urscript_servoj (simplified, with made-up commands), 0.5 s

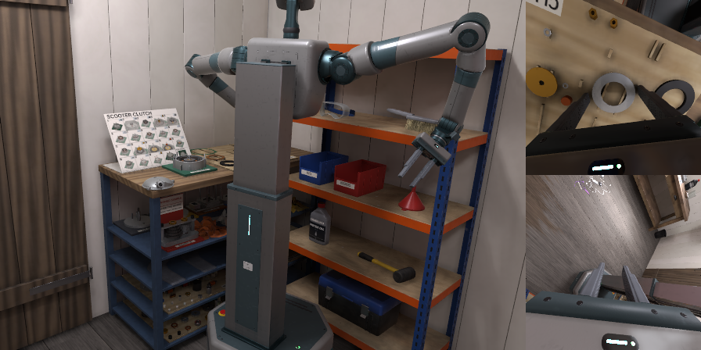R joints 10 112 -77 124 -71 61 -34, 17 -530 1044, -64 30 -71, -31 74 60, 42. L joints 78 73 -121 112 -112 53 -25, 415 471 886, 0 0 -100, -95 -30 0, 115. Torso joints 891. Base. Camera -1505 -943 1470, 80 54 -28, 57 -82 4
right: servoj([0.1776, 1.9592, -1.3369, 2.1662, -1.2436, 1.0720, -0.6014])
right: rq_move(171)
left: servoj([1.3590, 1.2775, -2.1090, 1.9466, -1.9595, 0.9219, -0.4441])
left: rq_move(26)
set_torso([0.891])
set_base([0.000, 0.000, 0.0000])

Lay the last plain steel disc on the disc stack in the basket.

right: servoj([0.1775, 1.9590, -1.3362, 2.1658, -1.2428, 1.0731, -0.6017])
right: rq_move(170)
left: servoj([1.3541, 1.2816, -2.1068, 1.9502, -1.9710, 0.9144, -0.4323])
left: rq_move(76)
set_base([0.000, 0.000, 0.0003])
